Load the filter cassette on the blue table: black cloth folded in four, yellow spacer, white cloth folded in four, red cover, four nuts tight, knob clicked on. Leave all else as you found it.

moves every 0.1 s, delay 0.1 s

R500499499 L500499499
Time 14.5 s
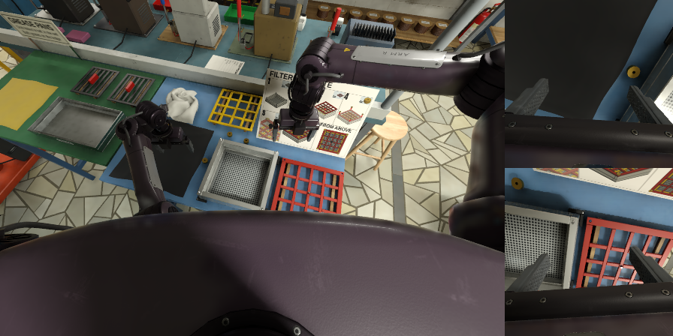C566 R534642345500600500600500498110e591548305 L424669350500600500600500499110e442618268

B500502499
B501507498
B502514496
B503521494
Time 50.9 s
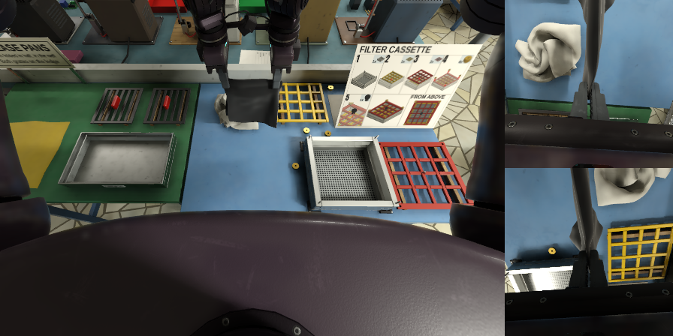C566 R517602366500600500501500600003e563517307 L481602366509600500498500400004e428517308

hold
hold
hold
hold
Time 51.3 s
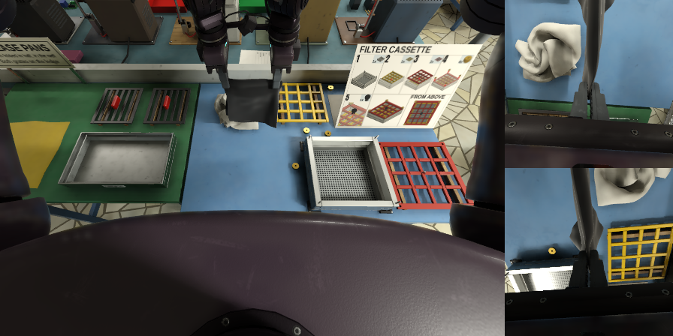C566 R517602366500600500501500600003e563517307 L481602366509600500498500400004e428517308

hold
hold
B500497500
B500491500
B500481500
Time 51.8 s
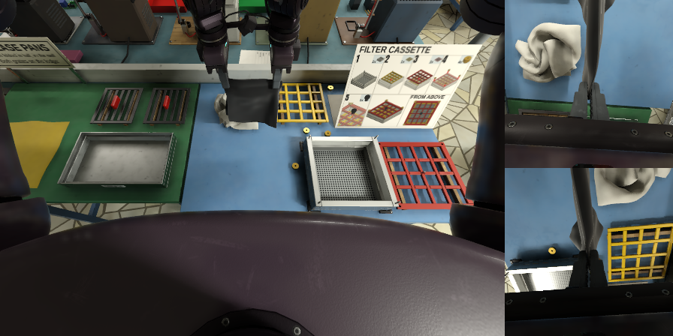C566 R517602366500600500501500600003e563517307 L481602366509600500498500400004e428517308

B500471500
B499463500
B499456500
L502499498 B499449500
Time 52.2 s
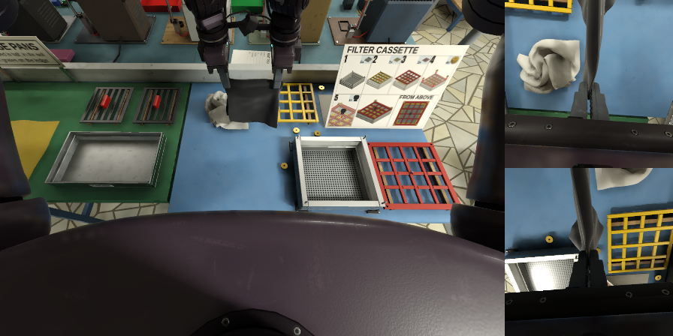C566 R518602366500600500501500600003e562517307 L482602366509600500498500400004e427517308

B500445501
B500442501
B499439501
B499438500
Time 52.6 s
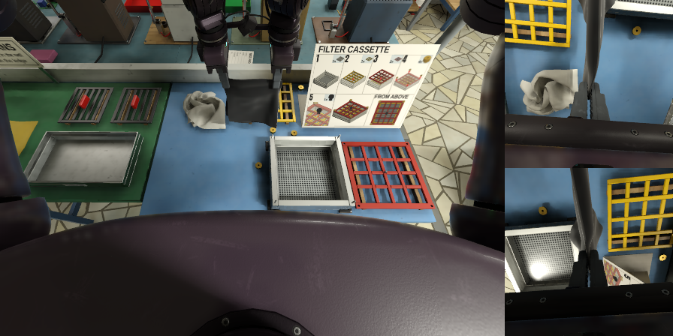C566 R517602366500600500501500600003e560517307 L481602366509600500498500400004e425517308

B499439500
B499442500
B499445501
B499451501
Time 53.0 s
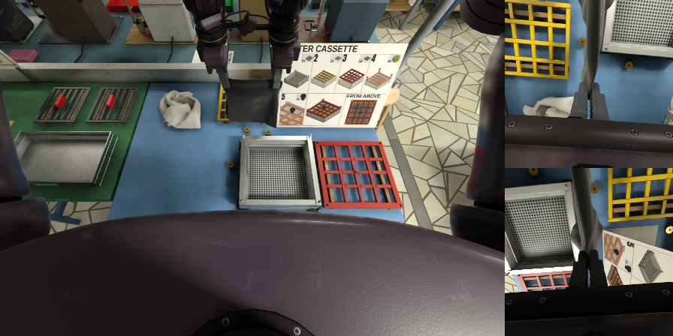C566 R517602366500600500501500600003e559517307 L481602366509600500498500400004e424517308

B500457500
B500465500
B500473500
B500482500
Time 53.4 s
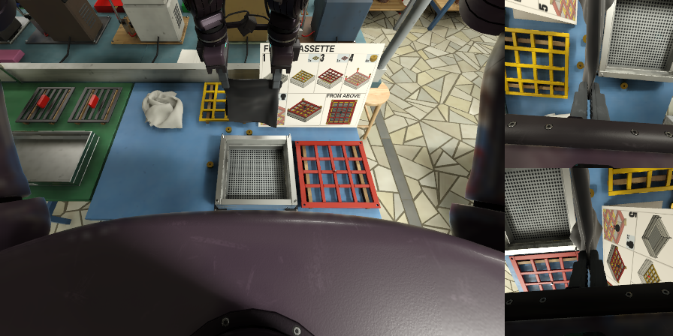C566 R517602366499600500501500600003e560517307 L480602366509600500498500400004e425517308

B500491500
hold
hold
hold
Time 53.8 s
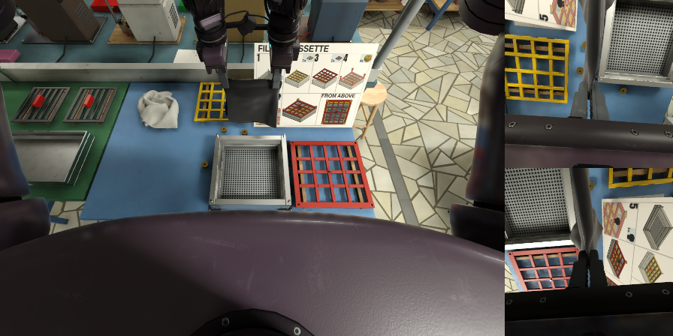C566 R517602366500600500501500600003e562517307 L480602366509600500498500400004e427517308

hold
hold
R502499498
R501499498
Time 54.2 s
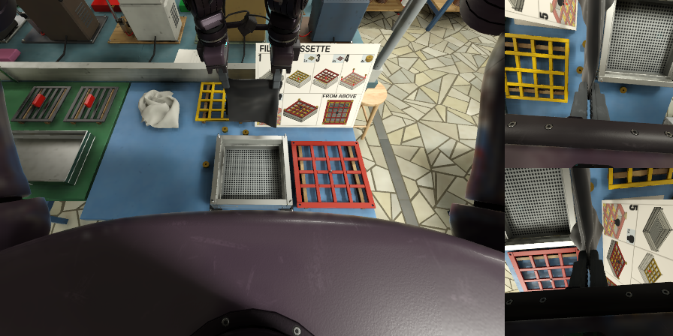C566 R517602366500600500501500600003e563517307 L481602366509600500498500400004e428517308

hold
hold
hold
hold
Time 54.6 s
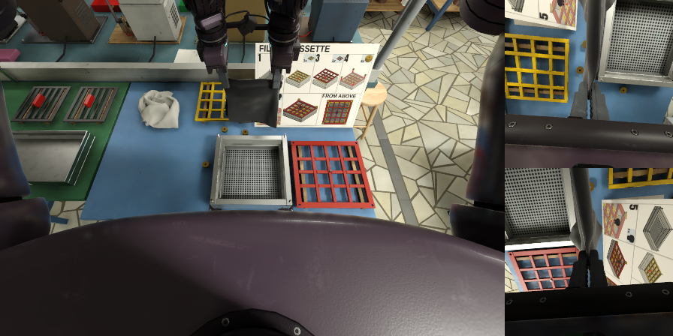C566 R517602366500600500501500600003e563517307 L481602366509600500498500400004e428517308

hold
hold
hold
R501510498 L500510498
R501522498 L500522498
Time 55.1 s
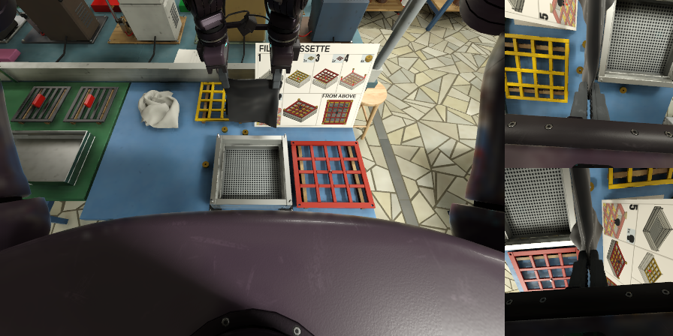C566 R517602366500600500501500600003e563517307 L481602366509600500498500400004e428517308

R501533497 L500533498
R502539495 L500539495
R501537484 L500537485
R501530473 L500530473
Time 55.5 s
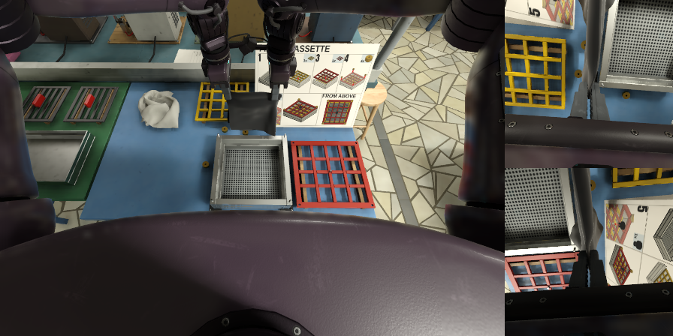C566 R517615365500600500501500600003e564524310 L481615365509600500498500400004e427524310

R501522464e517508499 L499522463e485509499
R501518459e517505498 L499518459e485505497
R501517459e516506498 L499517459
R501519461e512508499 L499519461
